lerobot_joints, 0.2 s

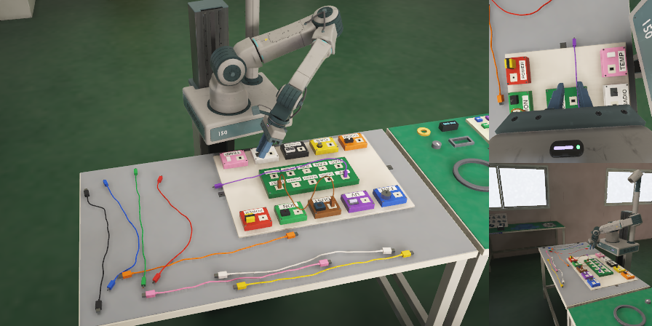R joints -84 68 -82 142 -118 -52 54, 341 12 149, -5 -41 -91, -99 15 -1, 25. Torso joints 593. Base. Camera 1670 -578 1241, -73 29 -62, 37 93 0
{"j1.pos": -83.7, "j2.pos": 68.5, "j3.pos": -81.8, "j4.pos": 141.9, "j5.pos": -118.2, "j6.pos": -51.8, "j7.pos": 53.9, "grip.pos": 23, "t1.pos": 592.8, "forward.pos": 0.0, "left.pos": 0.0, "turn_left.pos": 0.0}

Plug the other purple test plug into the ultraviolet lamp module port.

{"j1.pos": -83.7, "j2.pos": 75.5, "j3.pos": -78.4, "j4.pos": 143.2, "j5.pos": -119.1, "j6.pos": -47.9, "j7.pos": 55.8, "grip.pos": 23, "t1.pos": 592.8, "forward.pos": 0.0, "left.pos": 0.0, "turn_left.pos": 0.0}
